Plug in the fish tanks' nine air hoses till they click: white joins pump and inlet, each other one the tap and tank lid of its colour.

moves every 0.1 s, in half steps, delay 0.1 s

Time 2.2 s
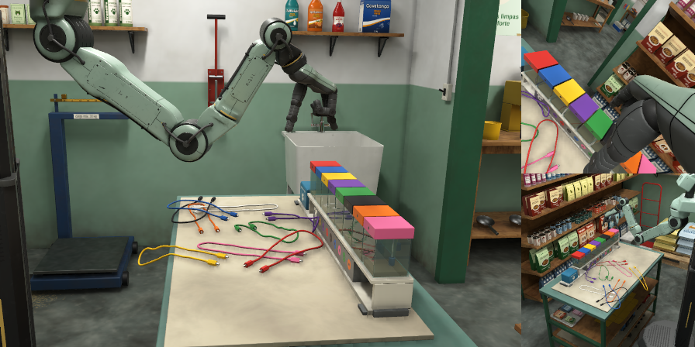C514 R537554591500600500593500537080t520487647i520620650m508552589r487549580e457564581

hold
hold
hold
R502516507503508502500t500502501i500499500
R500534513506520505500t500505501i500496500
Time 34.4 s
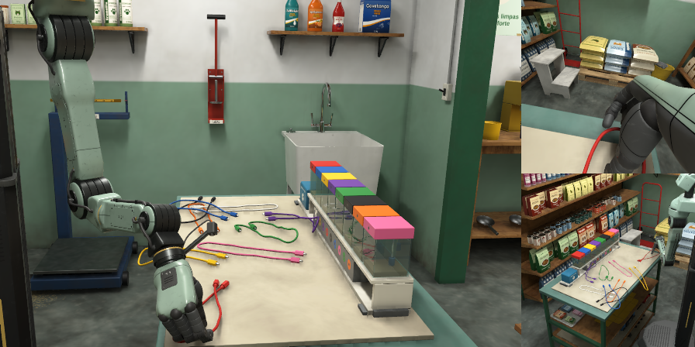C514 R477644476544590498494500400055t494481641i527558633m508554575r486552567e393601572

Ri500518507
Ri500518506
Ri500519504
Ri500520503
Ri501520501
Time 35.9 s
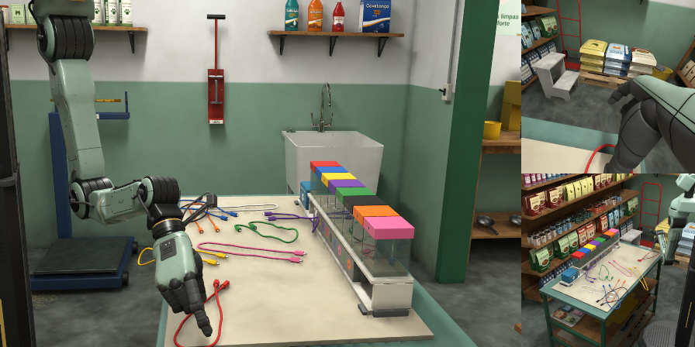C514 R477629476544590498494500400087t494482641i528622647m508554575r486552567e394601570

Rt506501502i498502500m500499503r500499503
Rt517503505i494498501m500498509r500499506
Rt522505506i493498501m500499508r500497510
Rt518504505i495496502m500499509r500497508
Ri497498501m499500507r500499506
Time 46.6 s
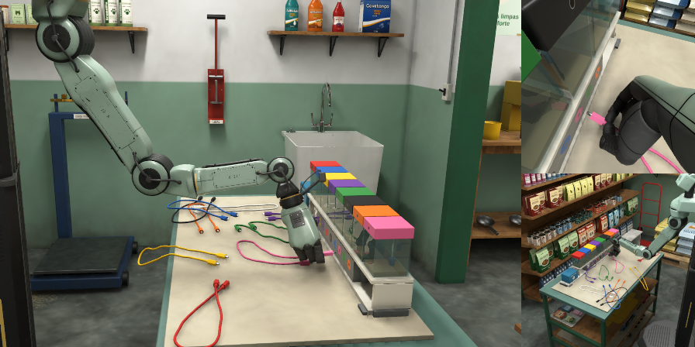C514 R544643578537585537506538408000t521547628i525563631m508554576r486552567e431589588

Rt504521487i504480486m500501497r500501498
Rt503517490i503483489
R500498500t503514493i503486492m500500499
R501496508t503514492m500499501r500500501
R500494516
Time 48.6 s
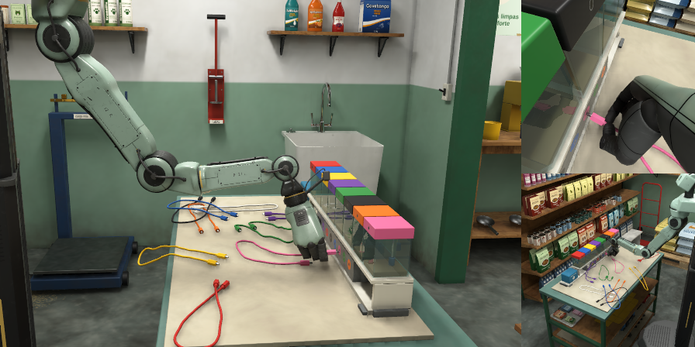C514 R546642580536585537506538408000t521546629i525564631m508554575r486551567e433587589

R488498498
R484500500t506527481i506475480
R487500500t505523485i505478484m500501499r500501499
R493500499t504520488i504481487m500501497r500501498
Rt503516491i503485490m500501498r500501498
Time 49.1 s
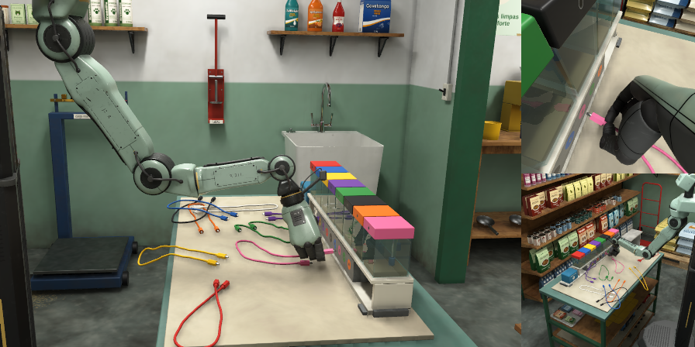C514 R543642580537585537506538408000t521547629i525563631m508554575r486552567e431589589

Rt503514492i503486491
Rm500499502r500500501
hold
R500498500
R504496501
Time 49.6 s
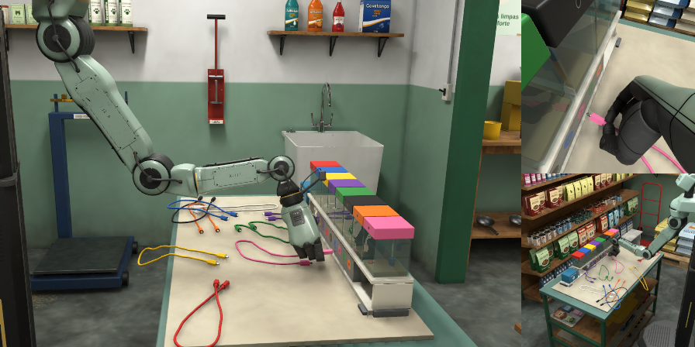C514 R543642580537585537506538408000t521546629i525563632m508554575r486553566e430589589

R512494502
R512494502
R509498502
R509500502
R510498500
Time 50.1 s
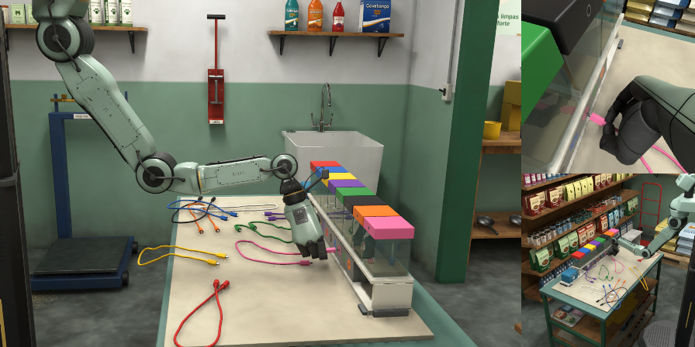C514 R546641580537585537506538408000t521546629i525563632m508554575r486553567e433588589

hold
R506498499t504518490i504483489m500500501r500499501
Rt504520487i504481486
Rt505523485i505478484
Rt506527482i506475481
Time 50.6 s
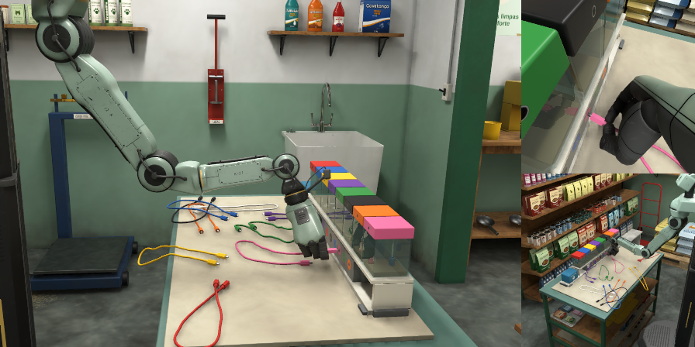C514 R546641580536585537506538408000t521546629i525563632m508554576r486552567e434587589

R505494494t506529480i506473478
R509490492
R525488494
R537486499
R534486499
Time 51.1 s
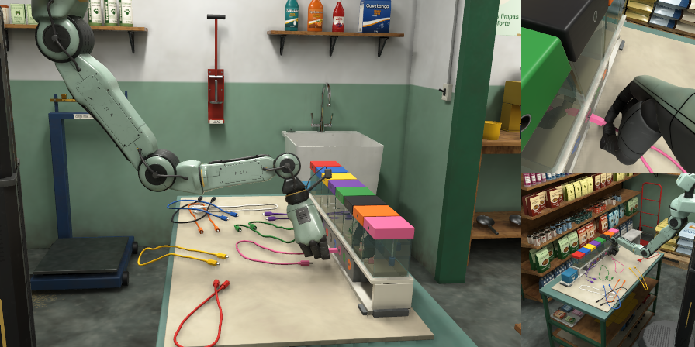C514 R547641580536586537506538408000t520547629i525564632m508554576r486552568e435586589

R523490500
R511492499
R503494500
R501494498
hold
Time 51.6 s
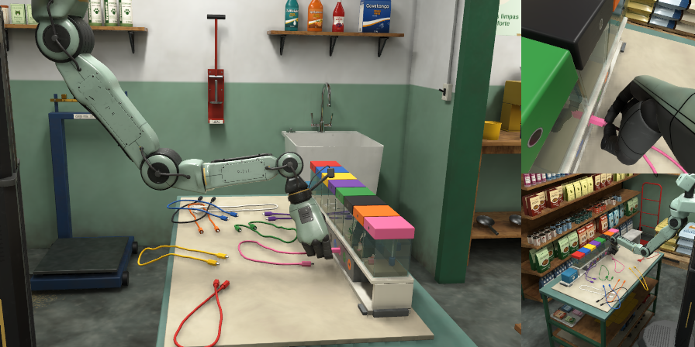C514 R548640579536586537506538408000t519547629i525564632m508554576r486552568e436586588

hold
hold
R503496500t507526482i506475480m500500501r500500501
R500498500t505514490i503487489m500499506r500498505
Rt504498498i500503497m500500507r500497508
R497500500t503493500i499509499m500497508r500499506
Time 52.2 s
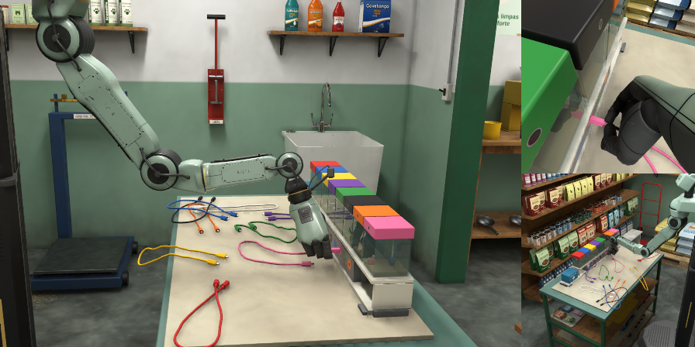C514 R548640579536585537506538408000t519547629i525564632m508554578r486551569e436586588

R494494498t504492500i499510499m500499508r500499507
R491490495t501494501
R485488493t500498500i500502500
R478488492498500499500m500500501
R458480497493500499500i500499500
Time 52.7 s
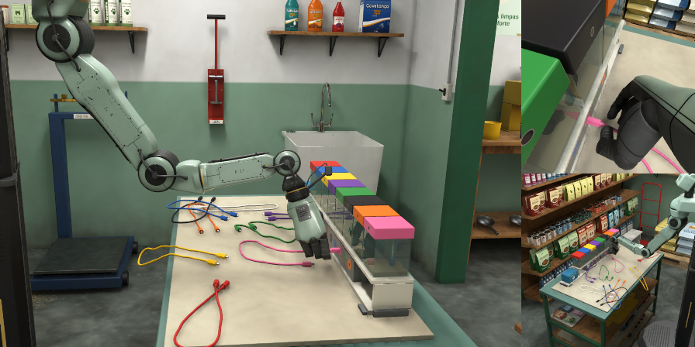C514 R546638578537585537506538408006t523539629i524575630m508552589r486548579e434587588

R435476507484498500500t500501500i500499500
R412484524473498499500
R395494539464498497500
R394502543463496496500
R405508539467494494500
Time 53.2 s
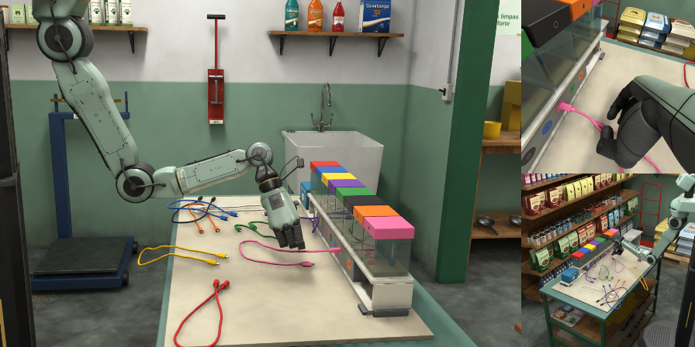C514 R527634581538590520508519402004t523539628i524574630m508552589r486548580e415597593

R435522527477494497500
R466534514488496498500
R488546506
R498554503
R500552500
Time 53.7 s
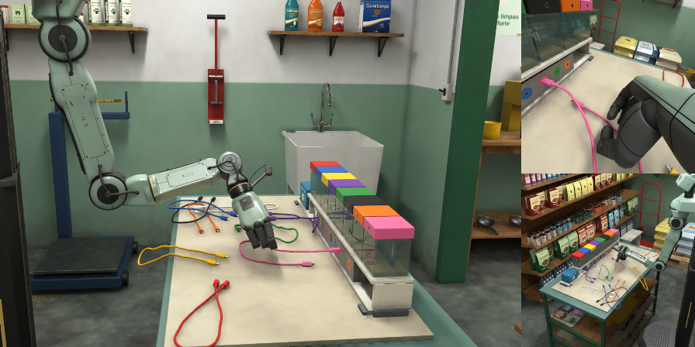C514 R512641587541591505512500401004t523540628i524574630m508552589r486548580e397602594

R501542496
R503524477
R509508456
R513502446
R514500444
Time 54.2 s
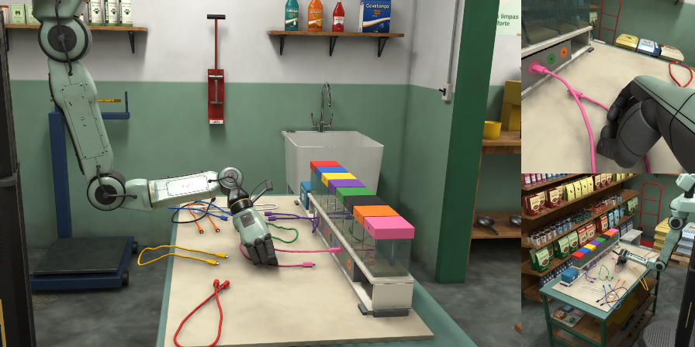C514 R513650582541591505512500401003t523540628i524572629m508552589r486548580e397602593

R514500444i499503502
R513500446
R513500446
R513500446i499504502
R513502446i499504502
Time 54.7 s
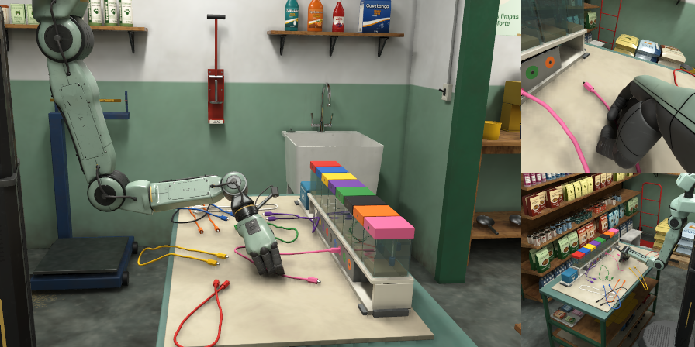C514 R516649567541591505512501401003t523540629i524572630m508552589r486548580e399602590

R512500450
R505496481
R497488513i499505502
R495466519
R498442509i500499500
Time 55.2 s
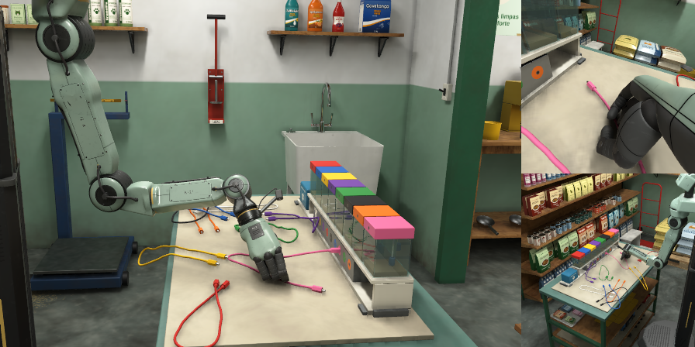C514 R518648559541591505512501401005t523540629i523576632m508552589r486548580e401601589

R502432501i501497499
R503436500
R500464500
R500490500
hold
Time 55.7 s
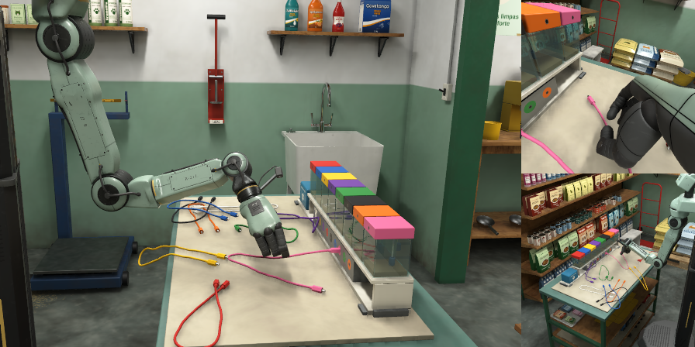C514 R518633561541591505512500401004t523539629i524574631m508552589r486548580e403601589

hold
R504504495500516500500
R509510489503534500500
R517514485503548500500
R518518484500558497500
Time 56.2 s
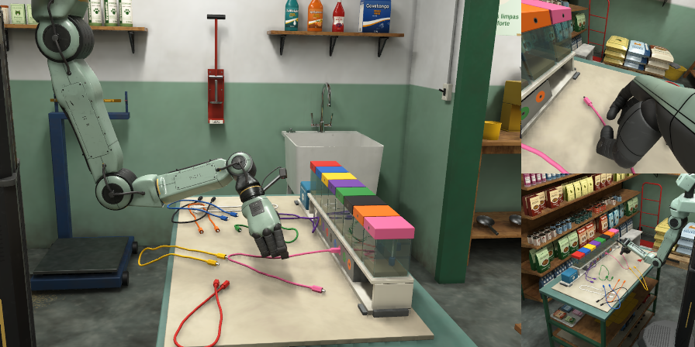C514 R519634559542591501499501400004t523540629i524574631m508552589r486548580e407600590

R518520484495560493500
R512524484492556494500
R507524491495536496500
R502520497498514499500
R498512499
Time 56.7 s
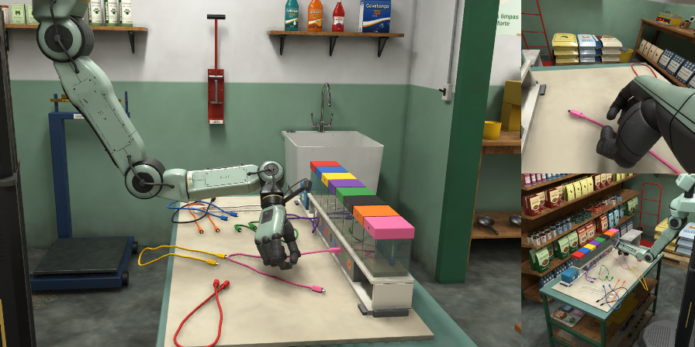C514 R523640554541588477452500412004t523540629i524574631m508552589r486548580e425592592

R500504500
hold
R500500500
R502500497
R515502484
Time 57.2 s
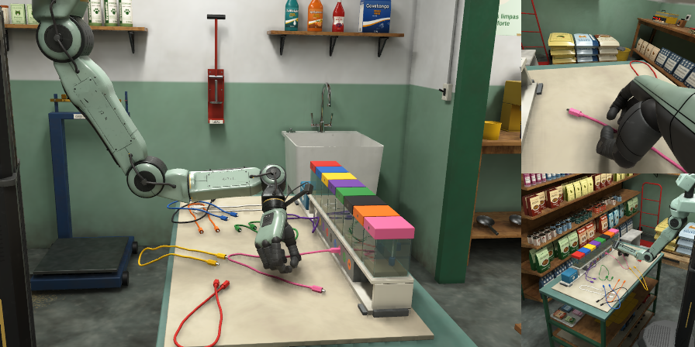C514 R523642554540588477451500413004t523540629i524574631m508552589r486548580e425592592

R532504467501502498500
R538512459
R540520460500502500500
R532526469
R521528481
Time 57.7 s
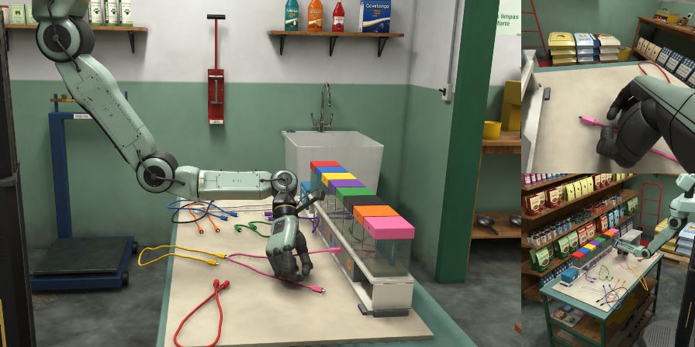C514 R531645546540588477450500414004t523540629i524574631m508552589r486548580e434587589

R509526489
R501522498
R499512502
R499510502500500500500
Ri500498499
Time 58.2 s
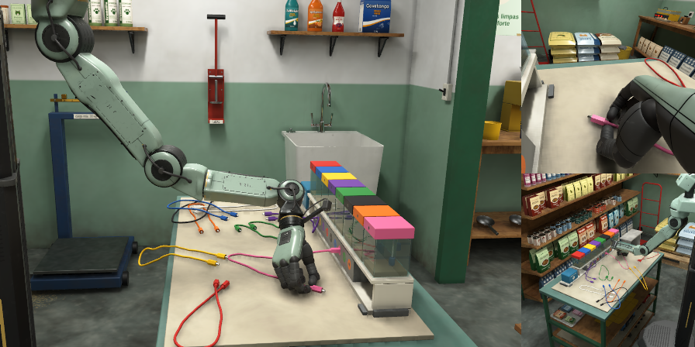C514 R534650543541588476450500414004t523540628i524574631m508552589r486548580e439583588

Rt500503499i500495498m500500497r500500497
Rt500508497i501491496m500500496r500500496
Rt501516493i503484492m500500496
R498506499t503525487i505479487m500500496r500500497
R497504498t503524487i504480487m500500496r500500497
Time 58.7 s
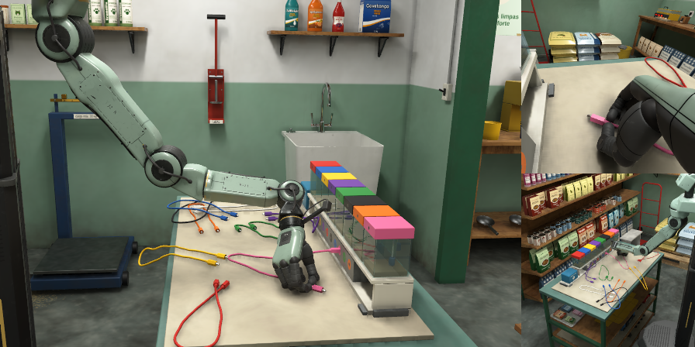C514 R534651543541588476450500414000t524545626i525566627m508552585r486548576e439583588

Rt503524486i505479486m500500496r500500497
Rt503525485i505477485m500500496r500501497
Rm500500496r500501497
Rt503526484i505476484r500501497
Ri506476483m500501498r500501497
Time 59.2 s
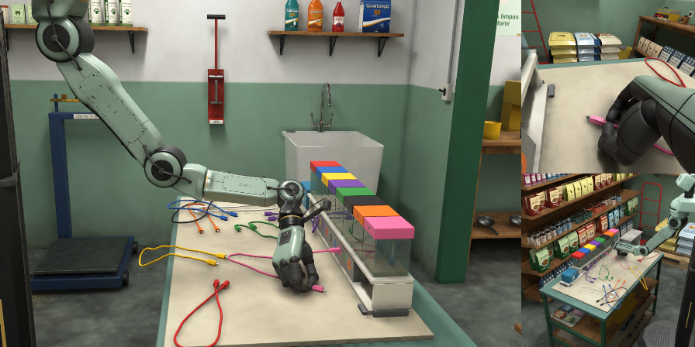C514 R534650543541588476450500414000t523546627i525566629m508552579r486549571e439584588

Rt504527483r500501498
R500508497
Ri506475482m500501499r500502499
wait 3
R500502497
R500492497
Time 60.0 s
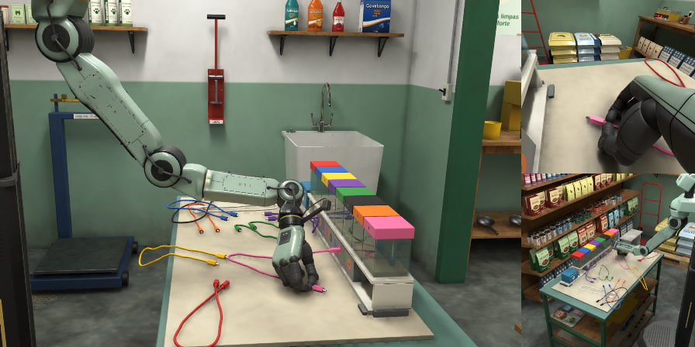C514 R534650543541588476449500414000t523546628i525565630m508554576r486552567e439584588

R500474497t504528481i506475481
R500456500t504526483i506476483m500500499r500500499
R499452502t503522486i505479486m500501497r500501498
R499460502t502518489i504482489
R500478500t502519489m500500499
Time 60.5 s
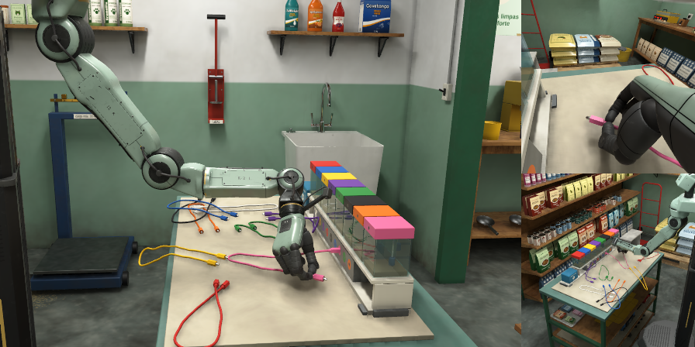C514 R534641543541588476449500414000t523547629i525566631m508555574r486553566e437585588

Ri504482488m500500501
R500500500t501515492i503485491
Rm500500501r500500501
Rr500499501
Rm500499501
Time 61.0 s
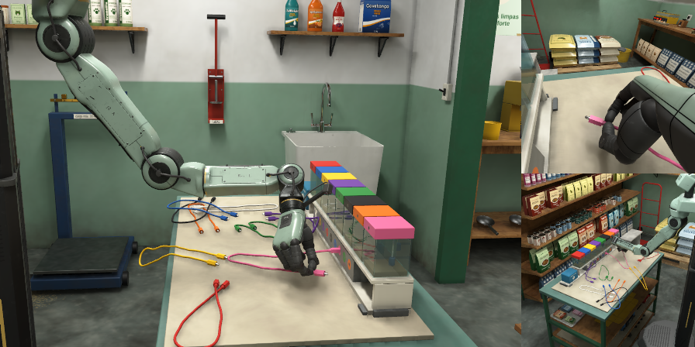C514 R534639543541588476449500414000t522547629i525565632m508555574r486553566e437585588

hold
hold
R501486496
R506468489502494501500
R515442468503478505500
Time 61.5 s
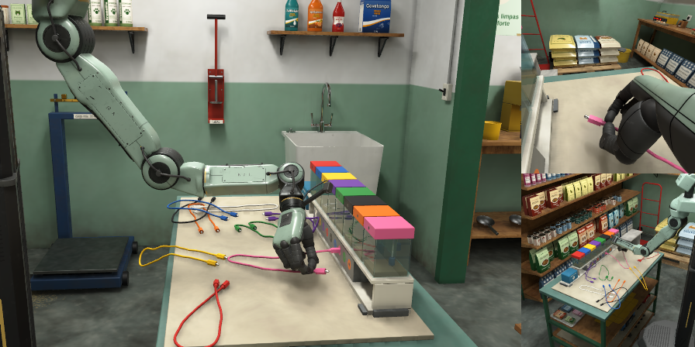C514 R534637542541588477450500413000t522547629i525565632m508554575r486552567e437585588

R524420448504464508500
R529408438502454507500
R530408437498450506500t503513493i502487492
R533414442492450504500t504516491i503484490
R539420452489454501500t504519489i503482488
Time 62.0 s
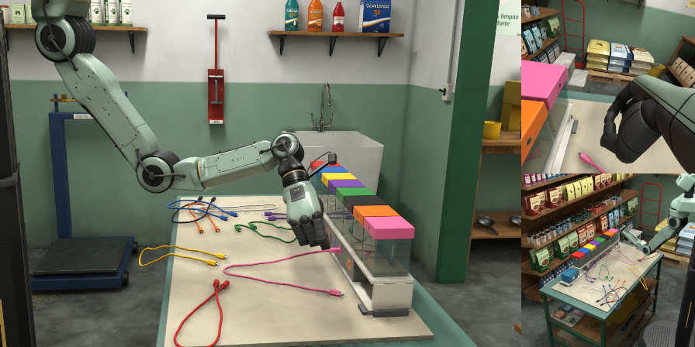C514 R541614528540591493487499401000t521550628i526562630m508554575r486552567e436585580

R538446469490466500500t505521486i505480485
R536476488t505523485i505478484
R521498499t506525483i506477482m500500501r500500501
Rt505521486i505480485m500501499r500501499
R500500503t504516490i504484489m500501497r500501497
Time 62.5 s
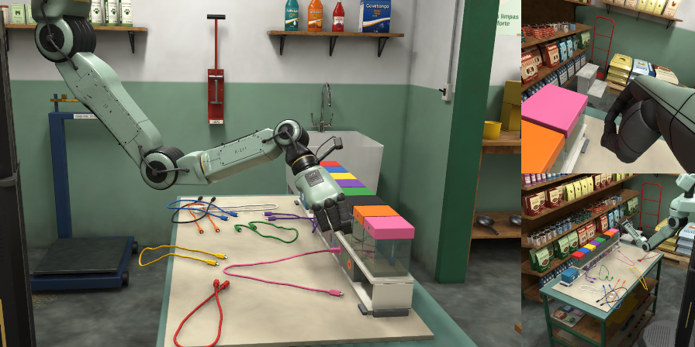C514 R550605523541591497506493400000t521551628i525562630m508554576r486552567e440581574

Rt503512491i503488491
R498500499t503509493i502491493m500501497r500501497
Rt502505496i502495496m500501497
R496500499t501503497i501497497m500500499
R484500500t501497499i500503499m500498505r500498504
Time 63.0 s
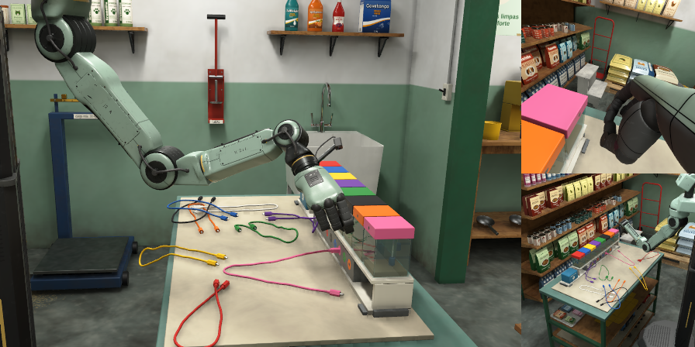C514 R550605523541591496506493400000t522550627i527562629m508555571r487552564e440581574

R471508505502504501500t500489501i498511501m500497512r500497508
R457530519504514501500t500486502i498515502m499498514r500497511
R453556539507524498500t500490502i498511502m499500509
R459578557507532498500t500496501i499504501m500500507r500499507
R465592569505538497500t500500501i499499500r500500505
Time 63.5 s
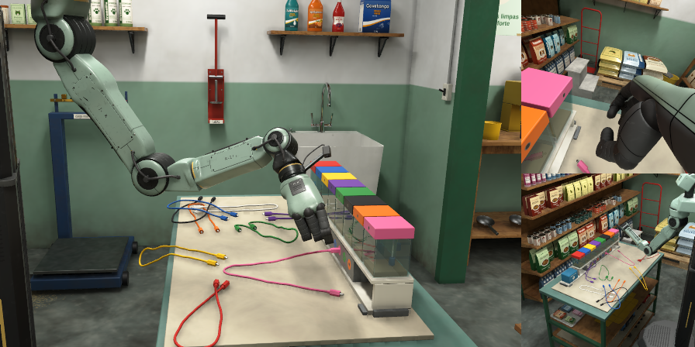C514 R540613529542591494493497400010t522536628i525577631m508553586r487549575e433586578

R468598575504538495500t500501500m500500503r500500504
R471592569502532494500t500502500
R475578554499524494500i500499500
R483562537498516496500
R492544519500508497500
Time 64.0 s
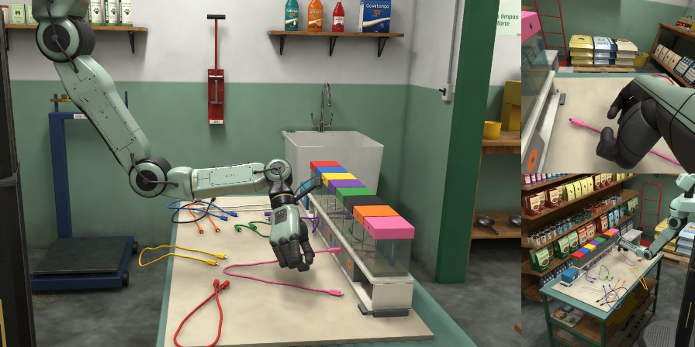C514 R532638546543589483464500407007t522538628i524576631m508552590r487548580e429590588

R499524504
R500510500
Rt501501500
hold
Rt500501500
R508500493
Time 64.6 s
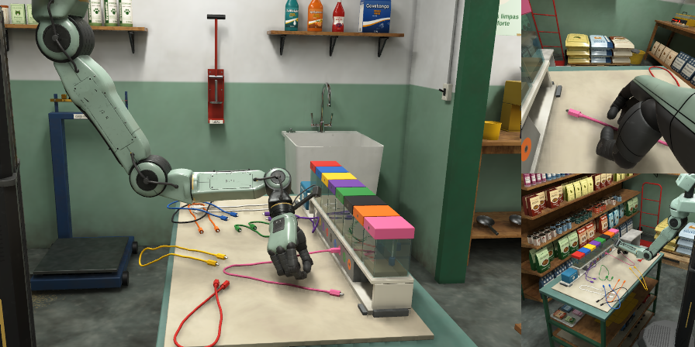C514 R531642547544588482462500408006t522538628i524575631m508552590r487548580e428590589

R525504479
R539508467
R547514463500498500500
R542520467
R529526477
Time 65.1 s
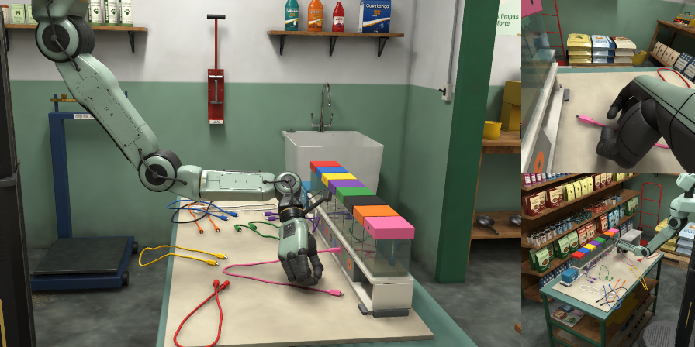C514 R539644541544588482463500407006t522539628i524575631m508552590r487548580e437585586

R516528487
R507526495
R501520498
Rt501498501
Rt501504499i501494498m500500498r500500498
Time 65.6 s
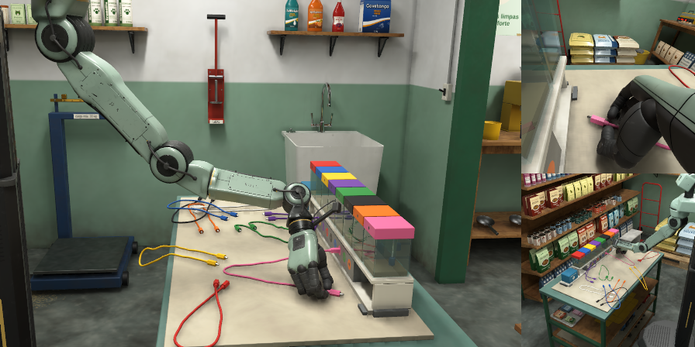C514 R543650537544588482463500407005t522539627i524575630m508552590r487548580e444579584

Rt502510496i502489495m500499496r500500496
Rt502515494i502485493
Rt502518492i503484492m500500496r500500496
R497504498t502519491i503484491m500500496r500500497
Rt502520490i504483490m500500496r500500497
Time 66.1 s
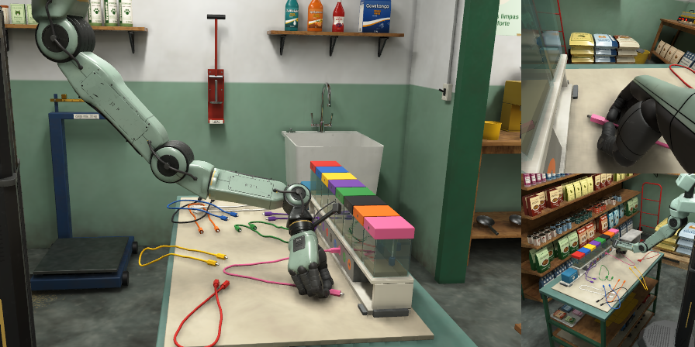C514 R544651538544588483463500407000t524545625i525567627m508552585r487548576e444579584

Rt502521489i504481489m500500496r500501497
Rt502522488i504480488m500500496r500501497
Rt503523487i505479487r500501497
Rt503524486i505478485m500501498r500501497
hold
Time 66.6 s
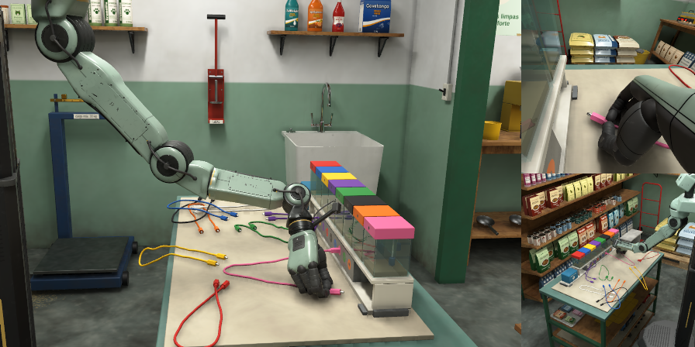C514 R544650538544588482463500407000t523547627i525566629m508552579r487550570e444579584

Rt503525484i505476483m500501498r500502498
hold
Rt504526483m500501499
R500508497
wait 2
R500504497i506475482m500500499
R500498497
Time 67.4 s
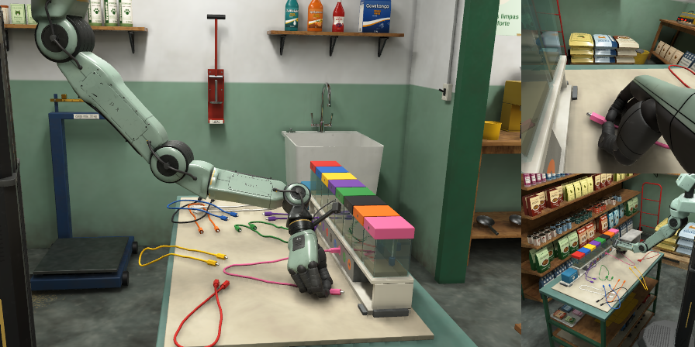C514 R543650538544588482463500407000t523547627i525566630m508554576r487552567e444579584

R500486497
R498466499t504526483
R499452502t503523486i505478485m500501499r500500499
R499454502t502519489i504481488m500501498r499501498
R500466500t501515491i503484490
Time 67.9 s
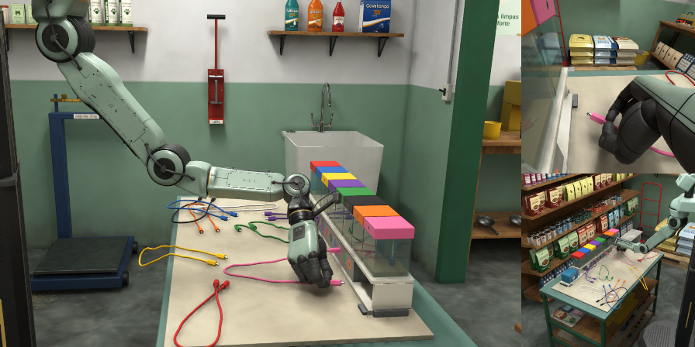C514 R543642537544588483463500407000t523548628i525566631m508554575r487552567e441581584

R501484498t501514492i503485491
Rt501513493i502486492m500500501r500500501
hold
hold
hold
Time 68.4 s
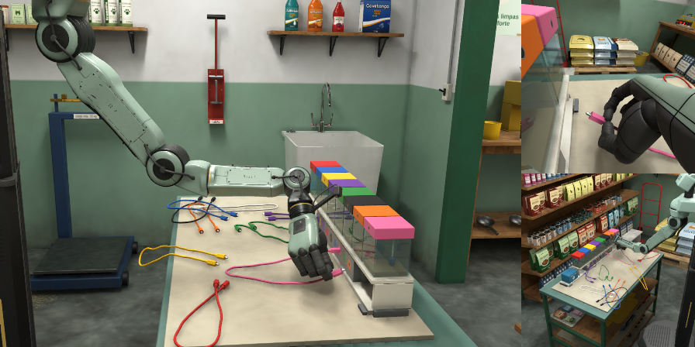C514 R543639537544588483463500407000t524547629i530565631m508555575r486553567e441582584

hold
hold
R501486498499498502500
R501470493501496506500
R503444477500486516500
